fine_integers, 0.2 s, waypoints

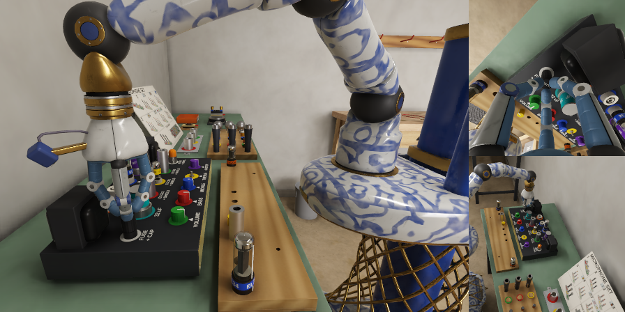R 591 231 113, -1 0 -100, 38 -92 0, 12, tips 0 -14 147, 12 6 146, -12 6 146. Base. Camera 435 577 318, -5 -95 -32, -100 5 1
59118,23108,11344,30783,6087,-94,1154,0,-1427,14674,1184,644,14650,-1222,590,14640,0,0,0

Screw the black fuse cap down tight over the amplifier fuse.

59117,23042,10760,31319,-2181,-83,1398,0,-1392,14665,1035,1012,14746,-1446,767,14825,-2,8,5
